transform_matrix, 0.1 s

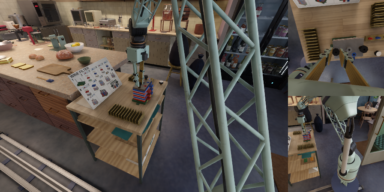R 793 8 1028, 0 0 -100, 60 -80 0, 30. Base. Head -16 37. Camera 63 186 1465, 77 -23 -60, -28 -96 0
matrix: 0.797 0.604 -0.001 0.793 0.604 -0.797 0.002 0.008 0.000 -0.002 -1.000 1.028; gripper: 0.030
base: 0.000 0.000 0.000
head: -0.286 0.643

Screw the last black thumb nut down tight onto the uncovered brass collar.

matrix: 0.946 0.323 0.008 0.792 0.323 -0.947 -0.002 0.007 0.007 0.004 -1.000 1.027; gripper: 0.043
head: -0.284 0.643
